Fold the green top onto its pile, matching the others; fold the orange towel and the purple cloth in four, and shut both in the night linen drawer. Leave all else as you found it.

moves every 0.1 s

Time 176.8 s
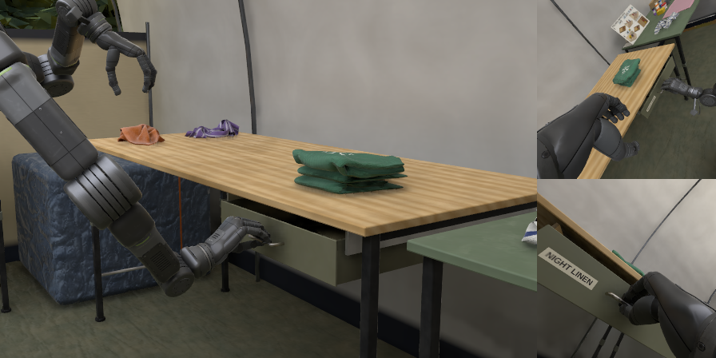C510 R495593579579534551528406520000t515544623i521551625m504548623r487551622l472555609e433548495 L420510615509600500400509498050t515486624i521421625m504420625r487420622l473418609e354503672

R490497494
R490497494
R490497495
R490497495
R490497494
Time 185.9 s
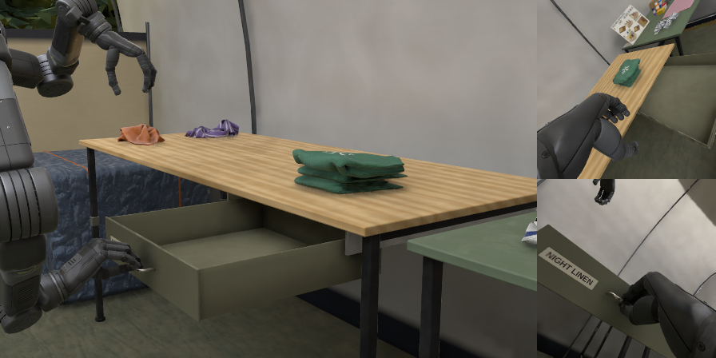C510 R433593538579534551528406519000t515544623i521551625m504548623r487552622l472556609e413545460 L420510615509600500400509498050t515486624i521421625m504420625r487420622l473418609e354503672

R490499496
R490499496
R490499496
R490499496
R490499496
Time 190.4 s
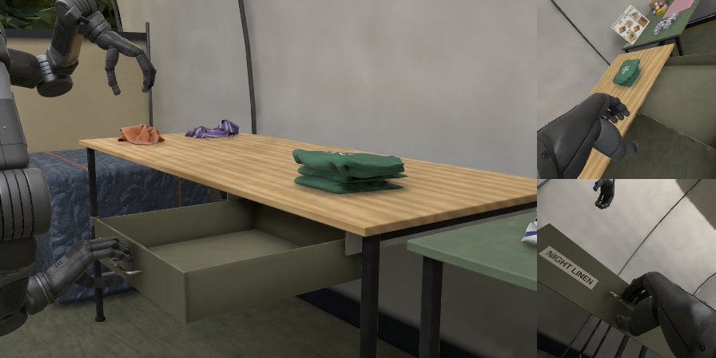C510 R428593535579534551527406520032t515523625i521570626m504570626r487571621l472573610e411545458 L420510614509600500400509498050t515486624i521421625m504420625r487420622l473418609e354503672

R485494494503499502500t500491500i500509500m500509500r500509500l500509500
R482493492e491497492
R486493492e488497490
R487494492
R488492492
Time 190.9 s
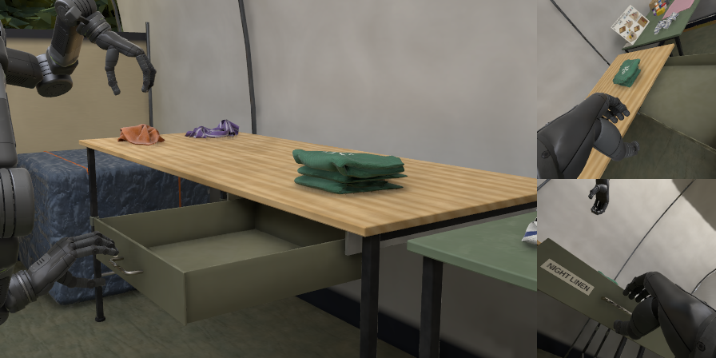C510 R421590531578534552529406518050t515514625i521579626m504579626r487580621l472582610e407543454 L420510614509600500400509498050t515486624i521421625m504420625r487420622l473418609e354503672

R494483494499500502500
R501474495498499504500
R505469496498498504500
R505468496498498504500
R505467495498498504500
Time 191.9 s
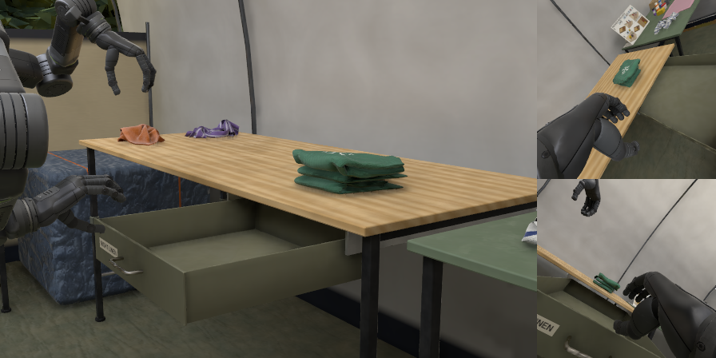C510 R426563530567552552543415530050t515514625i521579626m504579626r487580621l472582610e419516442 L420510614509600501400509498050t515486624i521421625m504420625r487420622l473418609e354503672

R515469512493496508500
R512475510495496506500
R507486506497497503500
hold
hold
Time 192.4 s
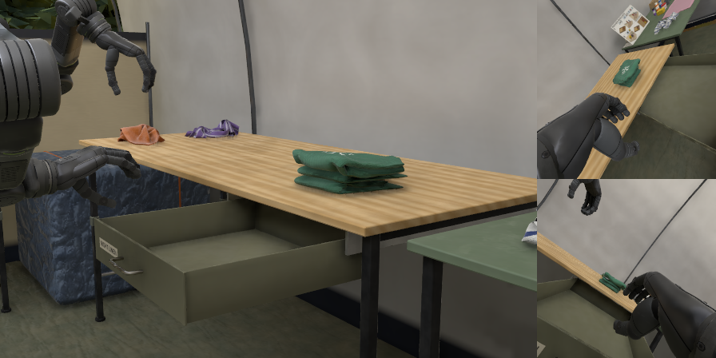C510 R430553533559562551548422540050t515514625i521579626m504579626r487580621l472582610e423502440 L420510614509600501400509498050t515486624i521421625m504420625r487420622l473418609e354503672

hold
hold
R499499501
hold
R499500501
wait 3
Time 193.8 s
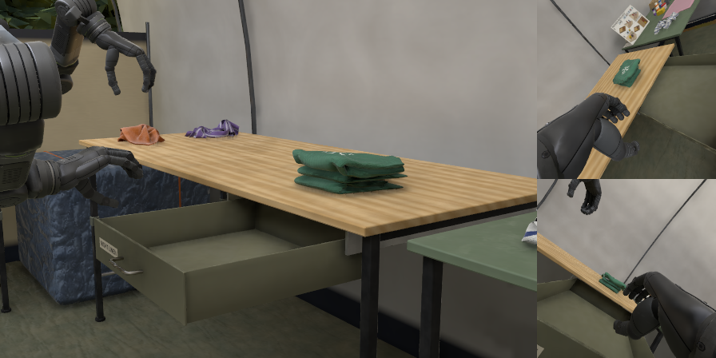C510 R431554534559562552548422539050t515514625i521579626m504579626r487580621l472582610e423503440 L420510614509600501400509498050t515486624i521421625m504420625r487420622l473418609e354503672

R512499511
R526500521499500501500
R533500527
R532501526499501501500
R532500526499501500500
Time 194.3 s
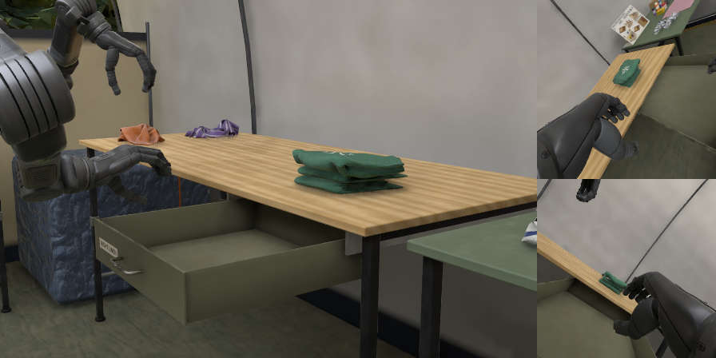C510 R445554545559563550549423540050t515514625i521579626m504579626r487580621l472582610e425507443 L420510614509600501400509498050t515486624i521421625m504420625r487420622l473418609e354503672

R533500526
R533500526499500500500e510515514
R532500526e512514516
R531500526499501500500
R530498525498501501500
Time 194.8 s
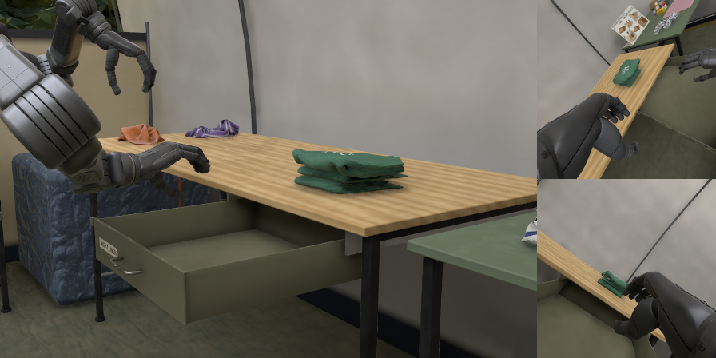C510 R462555558559564549550423541050t515514625i521579626m504579626r487580621l472582610e430515450 L420510614509600501400509498050t515486624i521421625m504420625r487420622l473418609e354503672

R520487520494498504500
R509474516490494508500
R501466513489492509500
R500466513488492510500
R500466513488492510500
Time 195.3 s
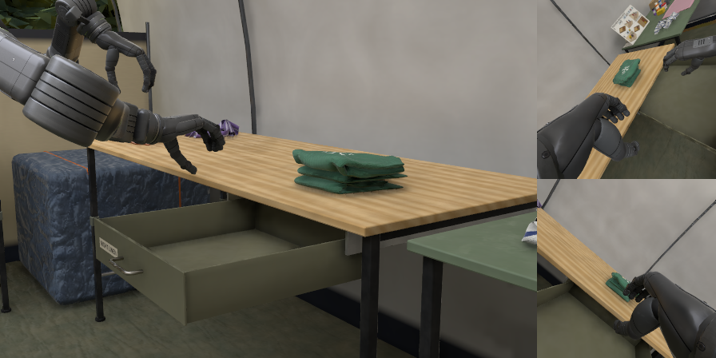C510 R466542566544580541554440559050t515514625i521579626m504579626r487580621l472582610e436509453 L420510614509600501400509498050t515486624i521421625m504420625r487420622l473418609e354503672

R500467514488492510500
R500467514488492510500
R500468514488492511500
R501468514487492511500
R500467514487492510500e522483527
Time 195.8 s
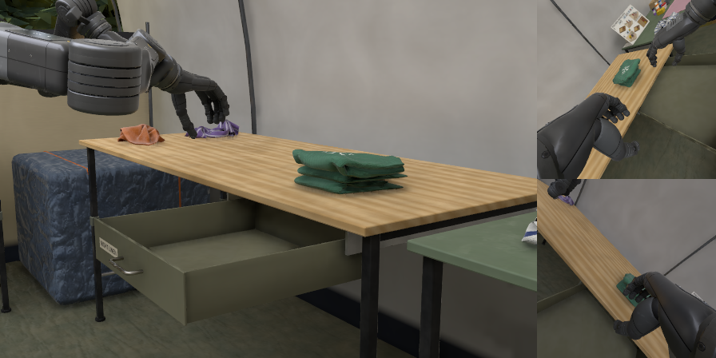C510 R466526573524593527553464577050t515514625i521579626m504579626r487580621l472582610e445501461 L420510614509600501400509498050t515486624i521421625m504420625r487420622l473418609e354503672

R500467514488492510500
R500467514488492510500
R500467515488491511500
R499470514489492510500
R498480509493495506500
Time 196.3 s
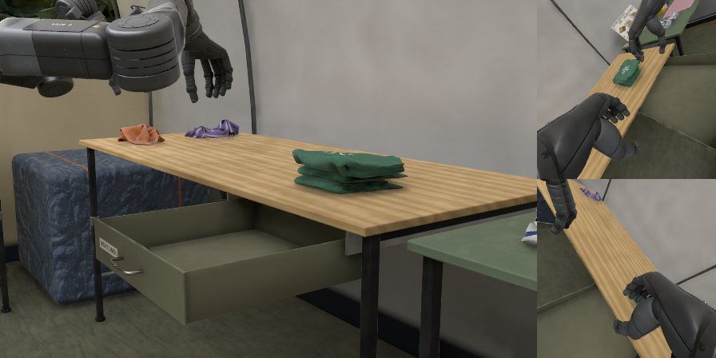C510 R466511579504600509545490589050t515514625i521579626m504579626r487580621l472582610e455493478 L420510615509600500400509498050t515486624i521421625m504420625r487420622l473418609e354503672

R498491503
hold
hold
hold
hold
hold
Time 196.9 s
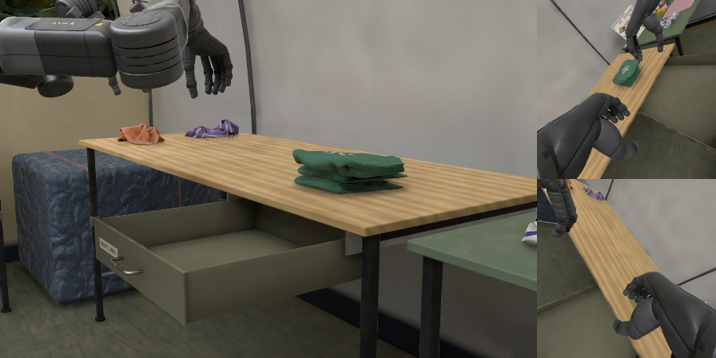C510 R466510579504600508545491589050t515514625i521579626m504579626r487580621l472582610e456492480 L420510615509600500400509498050t515486624i521421625m504420625r487420622l473418609e354503672

B501503500
B503507500
R498499501 B506513500
B508519500
B510524500
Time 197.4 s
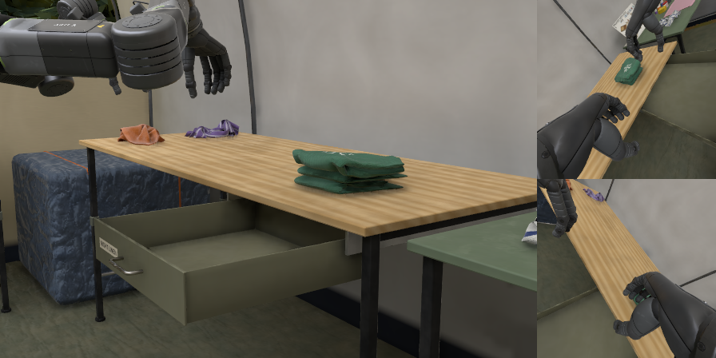C510 R464510586504600508545491589050t515514625i521579626m504579626r487580621l472582610e455492486 L419510621509600501400509498050t515486624i521421625m504420625r487420622l473418609e353503677

B512529499
B514534499
B516539500
B518542500
B520547500
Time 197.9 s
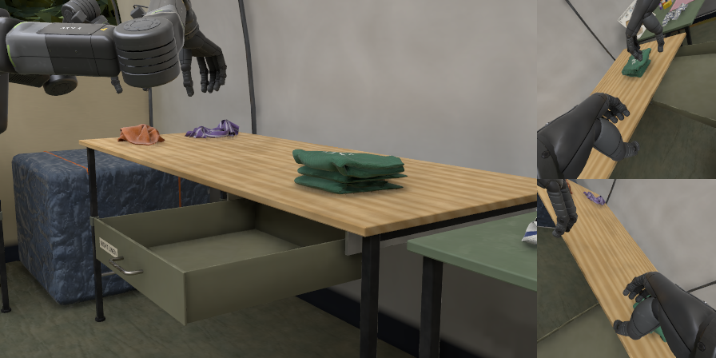C510 R460510607504600508545491589050t515514625i521579626m504579626r487580621l472582610e451492505 L415510642509600500400509498050t515486624i521421625m504420625r487420622l473418609e349503697

B521551499
B523556499
B525559499
B525560500
B527564500
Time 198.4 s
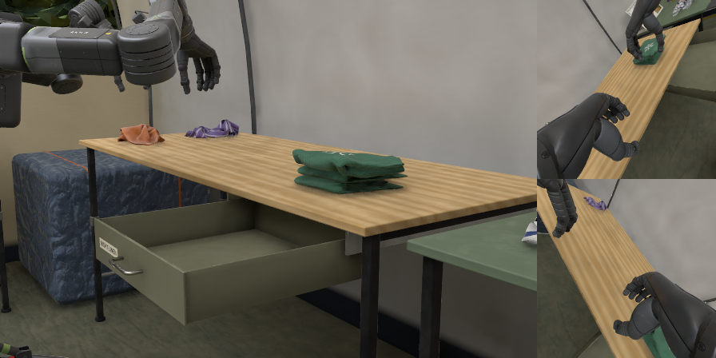C510 R454510639504600508545491589050t515514625i521579626m504579626r487580621l472582610e445492536 L409510674509600500400509498050t515486624i521421625m504420625r487420622l473418609e344503728

B528566499
B528567499
B529568499
B529570500
B529570500
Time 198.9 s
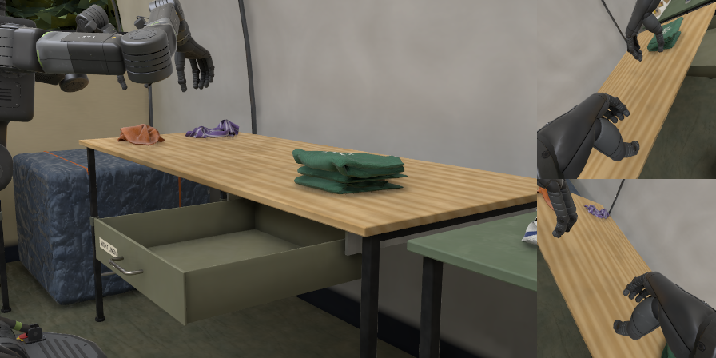C510 R448510673504600508545491589050t515514625i521579626m504579626r487580621l472582610e438492574 L403510708509600500400509498050t515486624i521421625m504420625r487420622l473418609e337503766

B529570499
B530569499
B529569499
B528568500
B528566499
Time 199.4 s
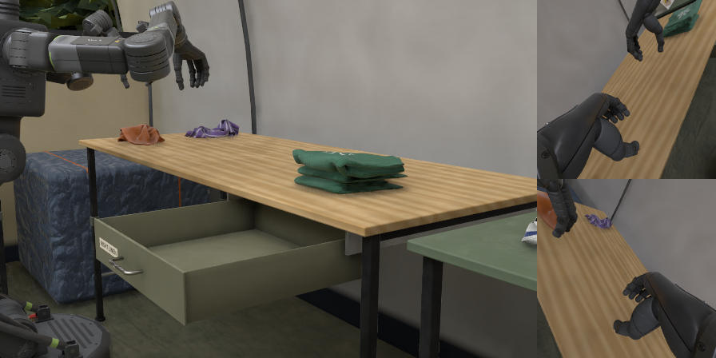C510 R440510716504600508545491589050t515514625i521579626m504579626r487580621l472582610e430492613 L396510751509600500400509499050t515486624i521421625m504420625r487420622l473418609e331503805

B527564499
B526562499
B524559500
B523556500
B521551500
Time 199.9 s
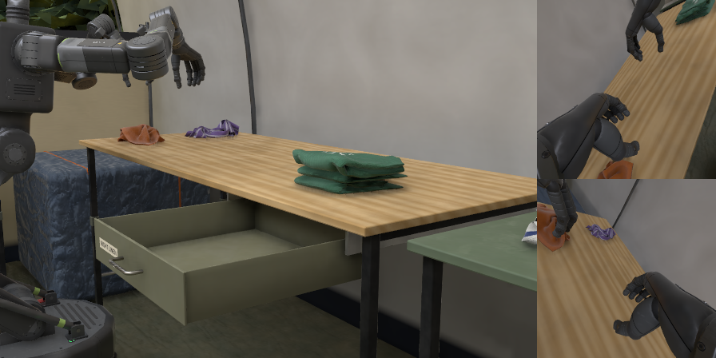C510 R434510749504600508546491589050t515514625i521579626m504579626r487580621l472582610e424492647 L389510785509600500400509499050t515486624i521421625m504420625r487420622l473418609e325503840

B520548499
B519544499
B517539500
B515534500
B512529500
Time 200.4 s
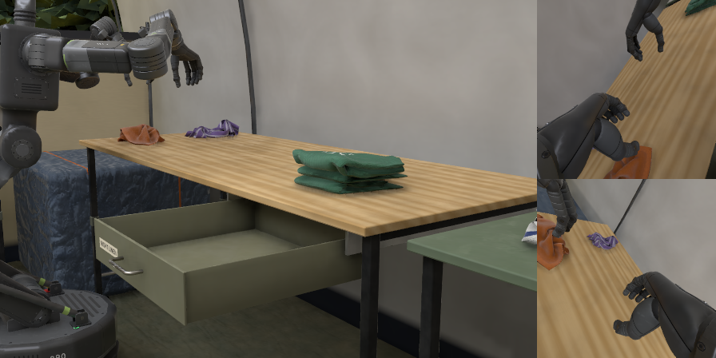C510 R430510772504600508546492588050t515514625i521579626m504579626r487580621l472582610e420492671 L386510808509600500400509499050t515486624i521421625m504420625r487420622l473418609e321503864

B510524499
B508520500
B506514500
B503508500
hold
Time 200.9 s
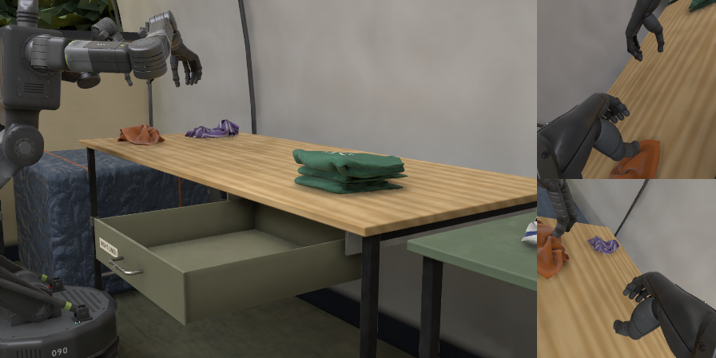C510 R429510781504600508546492588050t515514625i521579626m504579626r487580621l472582610e418492681 L384510816509600500400509499050t515486624i521421625m504420625r487420622l473418609e319503874

hold
hold
hold
hold
hold
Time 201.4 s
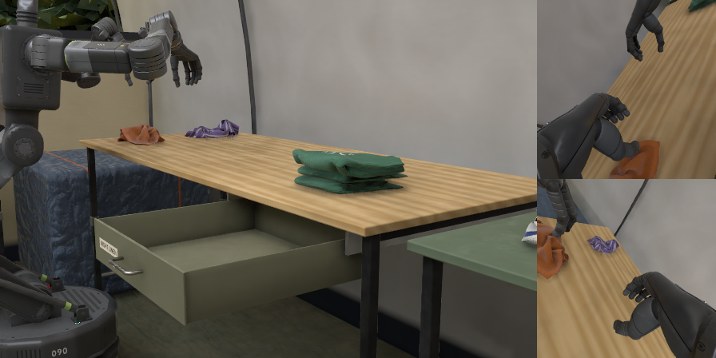C510 R429510780504600508546491588050t515514625i521579626m504579626r487580621l472582610e418492681 L384510815509600500400509499050t515486624i521421625m504420625r487420622l473418609e319503874

hold
hold
R491508508499496500500t500498500i500502500m500502500r500502500l500502500 L489503512500501500500t500503500i500497500m500497500r500497500l500497500
R483517517499492500500i500503500m500503500r500503500 L480508525500502501500t500505500i500495500m500495500r500495500
R478522523499489500500t500498500l500502500 L474510533l500497500
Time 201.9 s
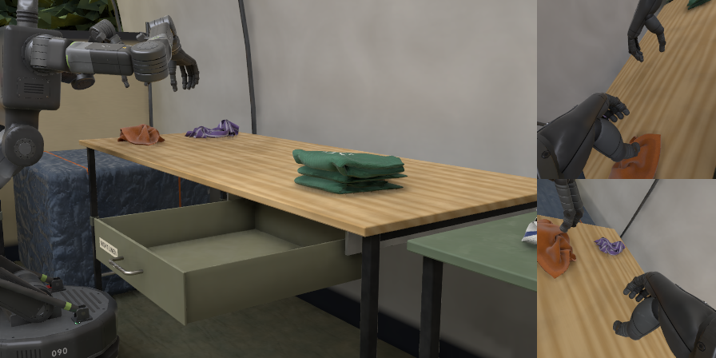C510 R425515784503600507539492592054t515513625i521581626m504581626r487582621l472584610e419493683 L379512822508600500400508501057t515489624i521417625m504417625r487417622l473415609e312504877

R478521523499489500500 L474510533500502501500l500498500
R478522521498489500500 L475510531500502502500
R479522521499490500500 L476510531500502502500
R480521521499490500500 L476509530500502501500
R480521521499490500500 L476509530500502501500
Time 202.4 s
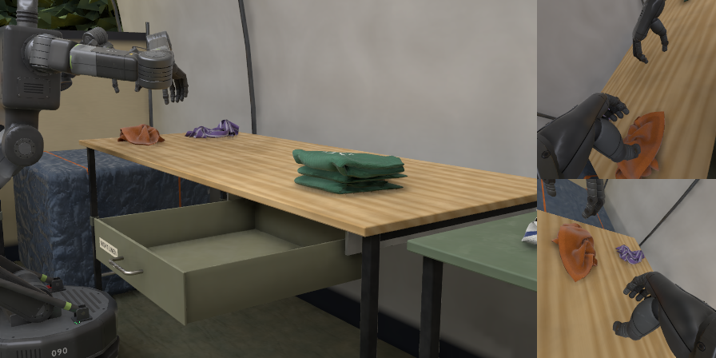C510 R415525794502600505523495597055t515512625i521582626m504582626r487582621l472585610e420499693 L368517837506600500400506504060t515491624i521416625m504416625r487415622l473413609e287507882

R479521521499489500500 L475509531500502502500
R480521520499490500500 L476509531
R479522520499490500500e501509522 L476510531501502501500
R479522521499490500500e500508522 L476510530501502501500
R480522521499489500500 L476510530500502502500
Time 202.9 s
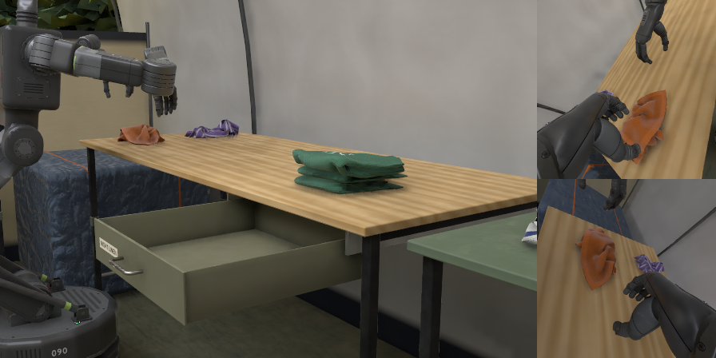C510 R403538806501600503503497600055t515512625i521582626m504582626r487582621l472585610e421505705 L354523854503600500400503508060t515491624i521416625m504416625r487415622l473413609e261502881

R480521520499489500500 L476509530
R480522519499490500500 L476510530500502501500
R480521520499490500500 L476509530500502501500
R480522520499490501500 L476509530500502502500
R481520519499490501500 L478508528
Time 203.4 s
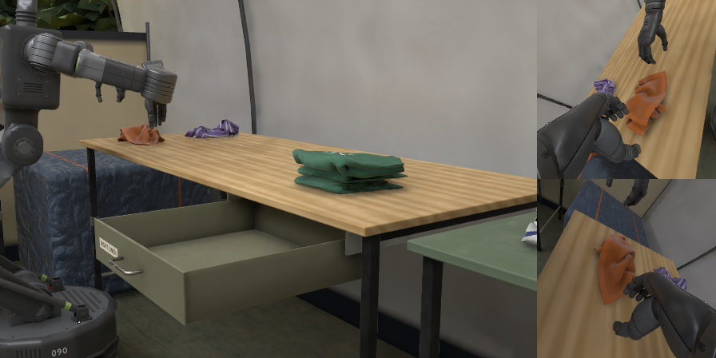C510 R393550817500600500484500599055t515512625i521582626m504582626r487582621l472585610e419511717 L341529871500600500401501511060t515491624i521416625m504416625r487415622l473413609e241488875

R488512511 L486505517501501501500
R496504503500498500500
hold
L500498498500500500500
R500498499
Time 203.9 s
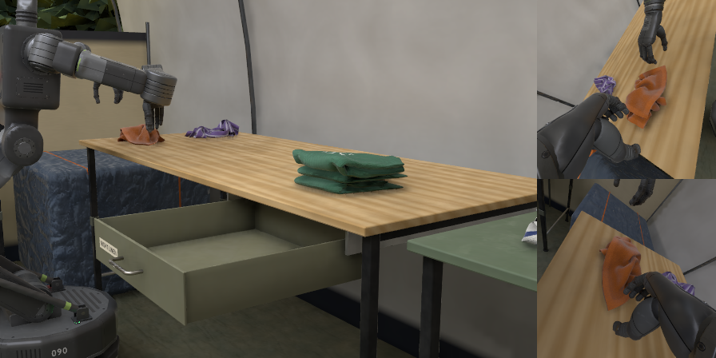C510 R391552819500600500480500598055t515512625i521582626m504582626r487582621l472585610e418513721 L339530873500600500401500512060t515491624i521416625m504416625r487415622l473413609e238484873

hold
L500499499
hold
R500498498 L501499497
R501498497 L501499496
hold
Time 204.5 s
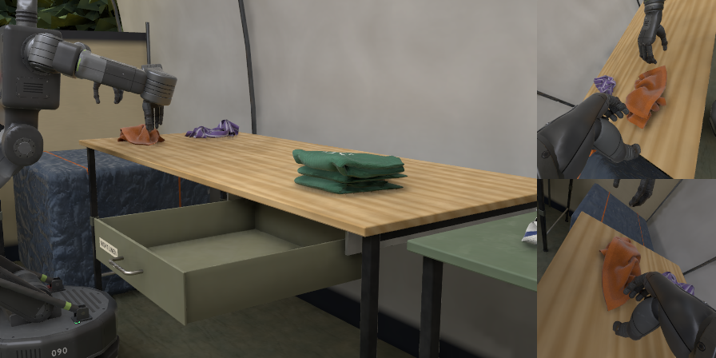C510 R391552819500600500480500598055t515512625i521582626m504582626r487582621l472585610e418512721 L339530873500600500401500512060t515491624i521416625m504416625r487415622l473413609e238484873

hold
hold
R499501500501502500500t500505500i500496500m500495500r500495500l500497500 L501504496500497494500t500495500i500505500m500505500r500504500l500505500
R499503501502503500500t501506500i500497500m500498500l500495500 L502509493501493489500t500494500r500505500
R499504500502504500500t501520497i500490499m500495499 L501512491501491486500i500505500m500505500r500505500l500505500
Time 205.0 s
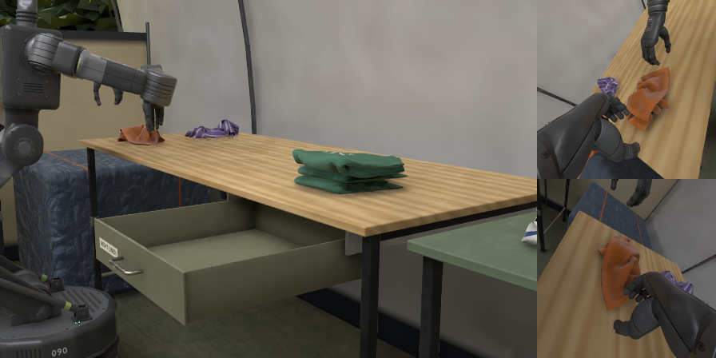C510 R391552819500600500482500598051t515514625i521580626m504580626r487580621l473582610e418513721 L340531872505600500401505509055t515488624i521418625m504418625r487418622l473417609e235480871

R500503500502504500500t500502500i500498500m500499500 L501512491501491486500t500496500i500505500m500505500r500505500l500505500
R500503500502504500500t500496500m500498500 L501512491501492486500t500496500i500505500m500505500r500505500e490488490
R500503501502503500500 L502511491501492486500t500496500e492498493
R499503501501503500500t500496500 L502510492501493488500t501494500i500503500e491508495
R499502501501503500500 L502509492501494489500t500501500i500501500e493513497
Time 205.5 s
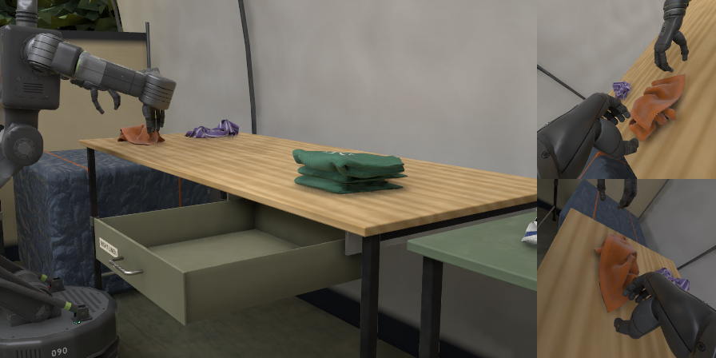C510 R391555820500600504489496599045t515517624i521577626m504577625r487578621l473580609e417516720 L342538868531595505405531493040t515481624i521426625m504425625r487425622l473422609e230475866

R499503500501503500500 L502509492501494490500t500501500
R500502501502503500500 L502509492501493490500t500501500
R500503500502503500500 L502510493501493490500
R500502500501503500500 L502511493501493489500
R501502501501503500500 L502511492501493488500
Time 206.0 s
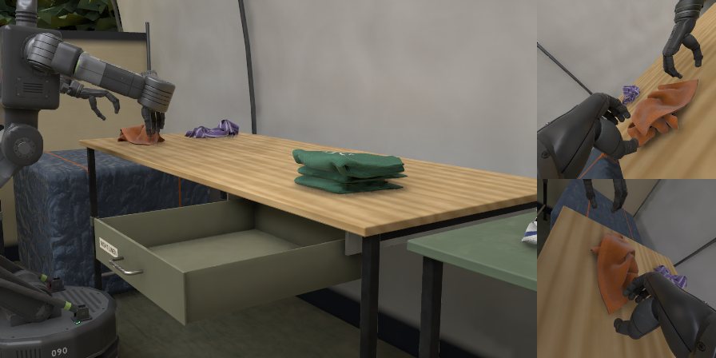C510 R391556821500600506494494600045t515517624i521577626m504577625r487578621l473580609e416517719 L343543865545589510413546484040t515481624i521426625m504425625r487425622l473422609e227485865

R500503501501503500500 L502512492501493488500
R500505500501503500500 L505513493502493490500
R499507500501503500500 L507514494502494491500
R500509500500503500500 L509514495503494492500
R500509500500502500500 L509515495503494493500
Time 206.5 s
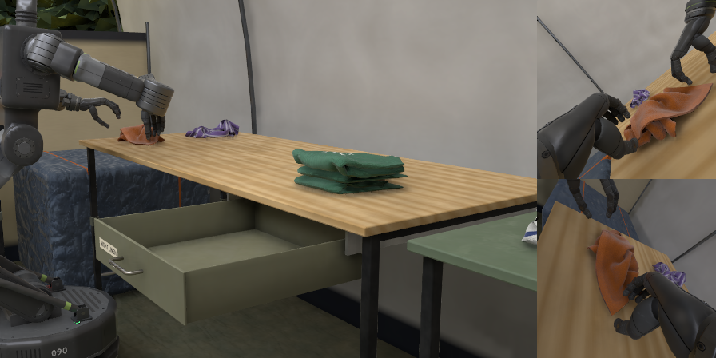C510 R390560822500600507500493600045t515517624i521577626m504577625r487578621l473580609e415520719 L346550863560577520427563475040t515481624i521426625m504425625r487425622l473423609e235491871

R500508500500502500500 L509515495503494493500e537510519
R500508500500502500500 L508514495502494493500e532514516
L504509496501496495500
L502502498501498498500
hold
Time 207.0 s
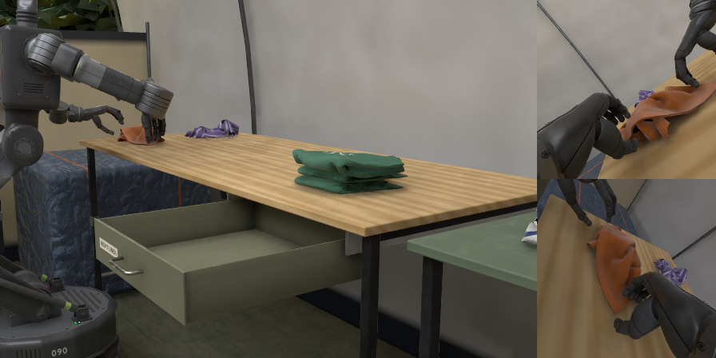C510 R391563822500600507502493600045t515517624i521577626m504577625r487578621l473580609e414522720 L350555861565571528435571472040t515481624i521426625m504425625r487425622l473423609e248495878

R499499499
hold
L501499500
L504498501
L507498502
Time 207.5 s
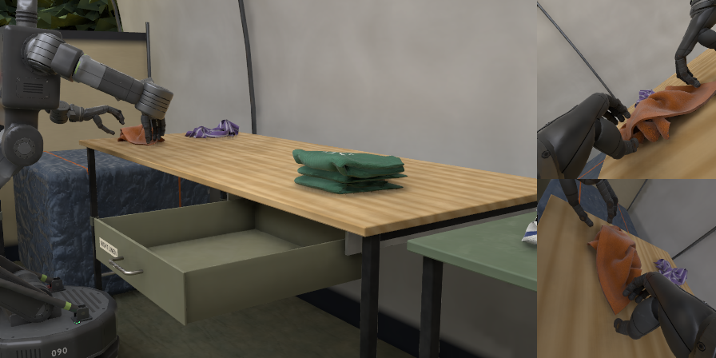C510 R390563822500600507502493600045t515517624i521577626m504577625r487578621l473580609e414522720 L351555862565571528435571472040t515481624i521426625m504425625r487425622l473423609e249495878

L508499502
L508499502
L508499503
L508498503
L508498502
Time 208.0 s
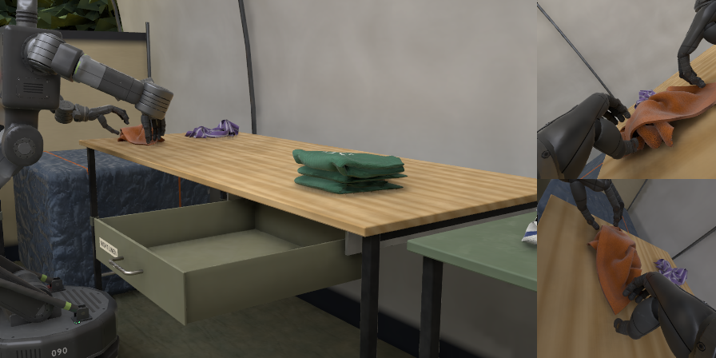C510 R390563822500600507502493600045t515517624i521577626m504577625r487578621l473580609e414522720 L355555864565571528435571472040t515481624i521426625m504425625r487425622l473423609e252496879

L508498502
L508499502
L508499502
L507499503
L506498502
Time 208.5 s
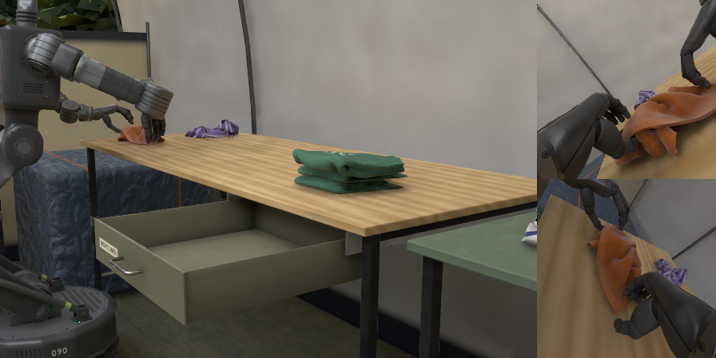C510 R390563822500600507502493600045t515517624i521577626m504577625r487578621l473580609e414522720 L359555866565571528435571472040t515481624i521426625m504425625r487425622l473423609e255497880

hold
hold
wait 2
L499500499t500497500i500503500m500503500r500503500l500503500
Lt500495500i500505500m500505500r500505500l500505500
L499500499i500505500m500505500r500505500
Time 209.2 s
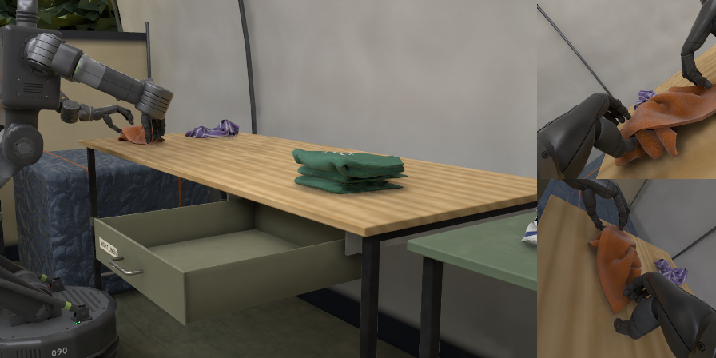C510 R390563822500600507502493600045t515517624i521577626m504577625r487578621l473580609e414522720 L359555866565571528435571472033t515478624i521430625m504429625r488429622l473426609e255497880

L499500498t500496500i500505500m500505500r500505500l500505500
Lt500496500i500505500m500505500r500505500l500505500
L499499498t500496500i500505500m500505500r500505500l500505500
L499499499t500496500i500505500m500505500r500505500l500505500
L499500499t500496500i500505500m500505500r500505500l500505500
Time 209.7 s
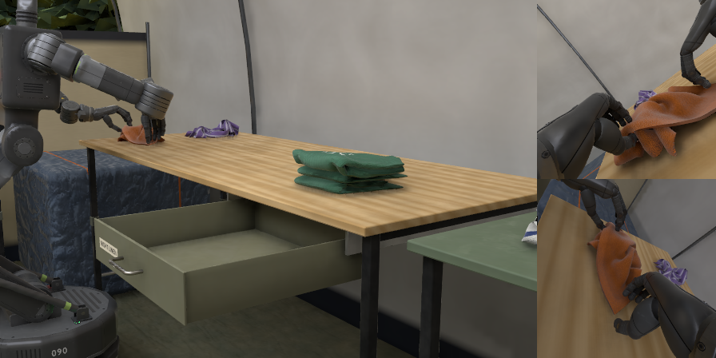C510 R390563822500600507502493600045t515517624i521577626m504577625r487578621l473580609e414522720 L359556865565571528435571472020t515472624i521438625m504437625r488436622l473434609e255497880

Lt500495500i500505500m500505500r500505500l500505500
L499500498t500495500i500505500m500506500r500505500l500505500
Lt500495500i500506500m500506500r500505500l500505500
Lt500495500i500506500m500506500r500506500l500505500
L499499499t500495500i500506500m500506500r500506500l500505500
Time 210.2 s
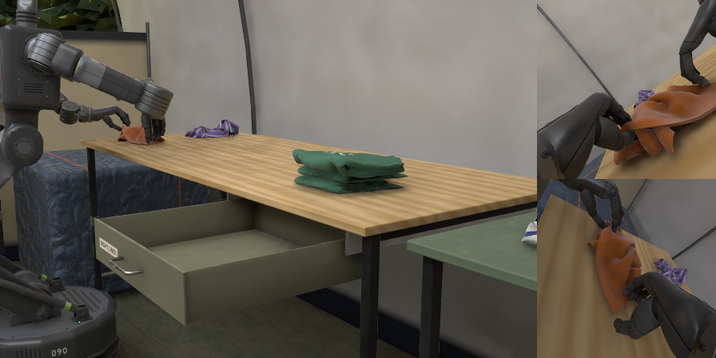C510 R390563822500600507502493600045t515517624i521577626m504577625r487578621l473580609e414522720 L358556865565571528435571472005t515465625i521445626m504446626r487445622l473442609e255497880

L499500499t500495500i500507500m500506500r500506500l500505500
Lt500494499i500507498m500506499r500506500l500505500
Lt500492499i500507498m500506499r500505500l500505500
Lt501479493i499510496m501506497l500505500
Lt504463483i498518491m502511494
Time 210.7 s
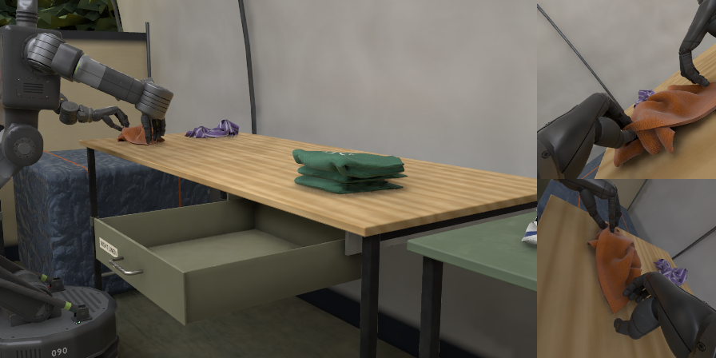C510 R390563822500600507502493600045t515517624i521577626m504577625r487578621l473580609e414522720 L358557865565571528435571472001t515465626i521449626m504449627r487453622l473450610e255497880

Lt506452472i497527486m502515491
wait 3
Lt506453472
hold
hold
Lm502516491
R500501499
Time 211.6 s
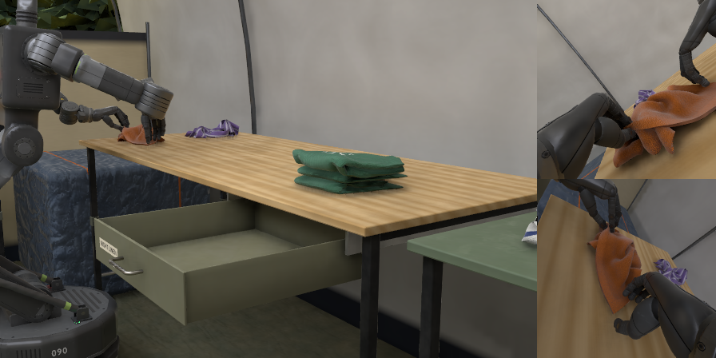C510 R390563822500600507502493600045t515517624i521577626m504577625r487578621l473580609e414522720 L358556865565571528435571472000t516464625i521450626m504450627r487453622l473451609e255497880

R500503499
R500503499
R500503499
R500503499
R500503499
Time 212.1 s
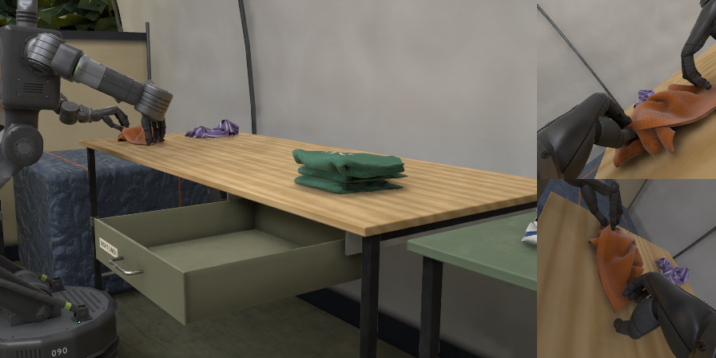C510 R391565822500600507502493600045t515517624i521577626m504577625r487578621l473580609e414523719 L358556865565571528435571472000t516464625i521450626m504450627r487453622l473451609e255497880

R500502499
R499503499
R499503499
R500504499
L500499499
hold
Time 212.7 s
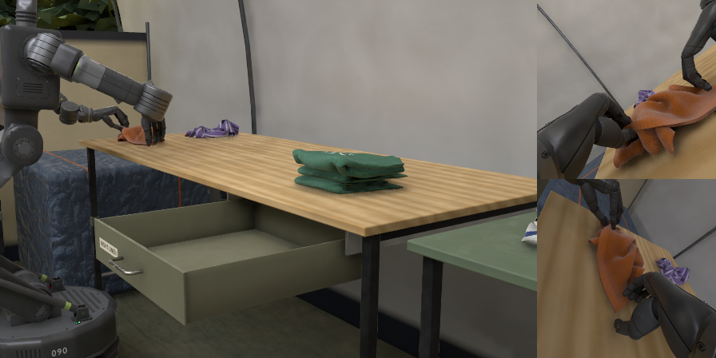C510 R390565822500600507502493600046t515516624i521577626m504577625r487578621l473580609e414523720 L358556865565571528435571472000t516464625i521450626m504450627r487453622l473451609e255497880

R500503499i500500499
Rt501501501
hold
R500503498
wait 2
R500503499501501500500t500506500i500496501m500495500r500495500l500496500
hold
R500503500i500496500m500495500r500495500l500496500
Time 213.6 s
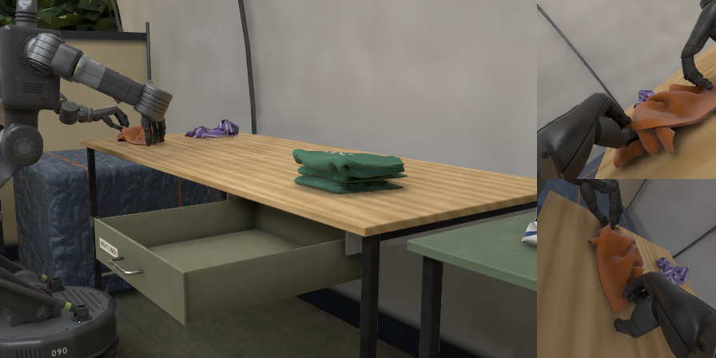C510 R390565822501600507503493600041t514518625i521573626m504572625r487573622l473576609e414524720 L358556865565571528435571472000t516464625i521450626m504450627r487453622l473451609e255497880

R500503501t501506500i500494500m500495500r500495500l500496500
R500503502t501507500i500494500m500495500r500495500l500496500
Ri500495500m500495500r500495500l500496500
R501503501t501508499i500494500m500495500r500495500l500496500
R501503501t501509499i500494500m500495500r500495500l500495500
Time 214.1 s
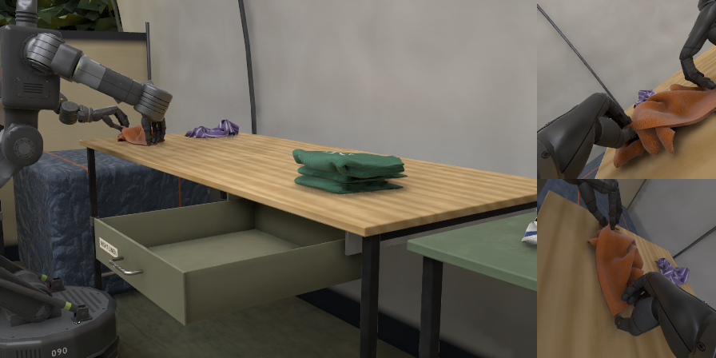C510 R390565823501600507503493600028t515523625i521565626m504565625r487565622l473570610e414524721 L358556865565571528435571472000t516464625i521450626m504450627r487453622l473451609e255497880

R501502501t500508499i500494500m500495500r500495500l500495500
R500502501t500506500i500494500m500495500r500495500l500494500
R500502500t500505500i500493500m500495500r500495500l500494500
R500502500t500504500i500493499m500495500r500495500l500494500
R500503500t500505500i500492499m500495500r500495500l500494500
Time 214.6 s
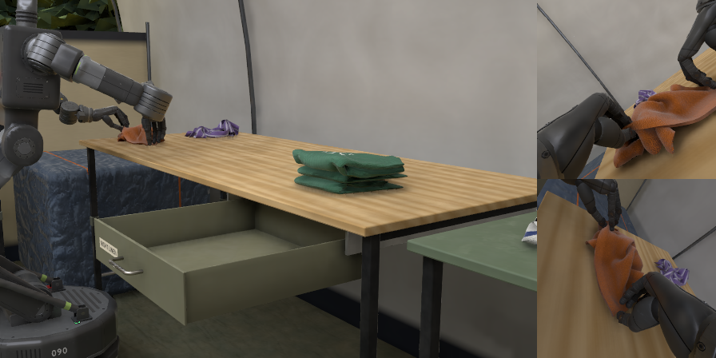C510 R390565825501600508503492600012t515531625i521557626m504558625r487558622l473561610e413524722 L358556865565571528435571472000t516464625i521450626m504450627r487453622l473451609e255497880

Rt500505500i500493500m500495500r500495500l500494500
R501504499t500505500i500494500m500495500r500495500l500494500
R501504500t500506500i500493499m500495500r500495500l500494500
Rt500506500m500495500r500494500l500494500
R500503499t500507500m500495500l500495499
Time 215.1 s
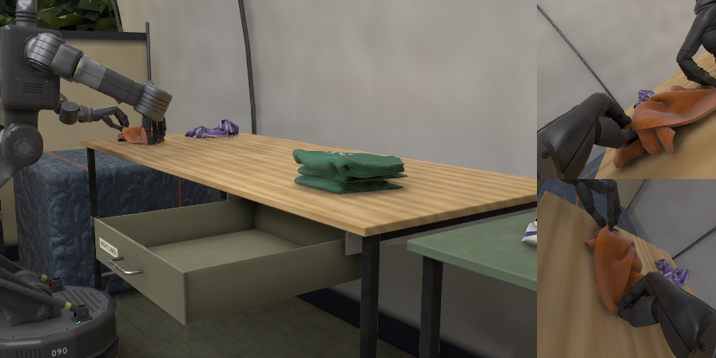C510 R391565826501600508503492600000t515537625i521548625m504550626r487549622l472551610e413524722 L358556865565571528435571472000t516464625i521450626m504450627r487453622l473451609e255497880

Rt500508500m500496500
Rt500509499
Rt500512497m500498499
Rt502529488i498487494m501493496
Rt505543477i497478489m501489493
